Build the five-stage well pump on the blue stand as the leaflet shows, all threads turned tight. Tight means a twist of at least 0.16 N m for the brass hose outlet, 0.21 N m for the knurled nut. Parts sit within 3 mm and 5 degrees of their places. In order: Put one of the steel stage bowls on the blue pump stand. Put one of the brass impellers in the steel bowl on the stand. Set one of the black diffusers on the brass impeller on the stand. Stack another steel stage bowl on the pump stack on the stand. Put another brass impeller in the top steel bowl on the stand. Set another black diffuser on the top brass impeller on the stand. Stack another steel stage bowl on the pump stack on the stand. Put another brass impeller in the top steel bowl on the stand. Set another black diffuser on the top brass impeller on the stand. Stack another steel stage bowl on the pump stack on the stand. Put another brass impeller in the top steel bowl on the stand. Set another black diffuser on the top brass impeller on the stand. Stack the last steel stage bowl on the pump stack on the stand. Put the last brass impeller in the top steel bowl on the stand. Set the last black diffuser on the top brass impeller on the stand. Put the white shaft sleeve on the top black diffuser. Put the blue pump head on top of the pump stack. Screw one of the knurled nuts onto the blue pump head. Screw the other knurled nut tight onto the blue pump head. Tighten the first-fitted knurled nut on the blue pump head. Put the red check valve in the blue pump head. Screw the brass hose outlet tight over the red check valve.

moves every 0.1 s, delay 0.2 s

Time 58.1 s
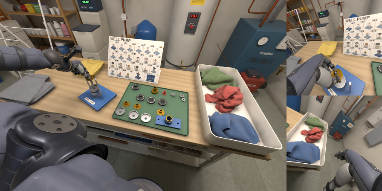C547 R632577275500600500559500580096t515488623i521606624m504606625r487607622l472604602e613510176 L420599382534593515540500408007t516469624i516439625m507455562r490457555l478458550e381520286 E536547

L500533499
L500526499
L500518499
L500512499
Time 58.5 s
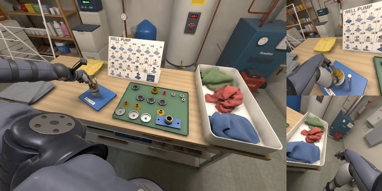C547 R632576275500600500559500580096t515488623i521606624m504606625r487607622l472604602e613510176 L420614381535593515540500408007t516469624i516439625m507455562r490457555l478458550e380528290 E536547

L500508500
L500504500
hold
hold
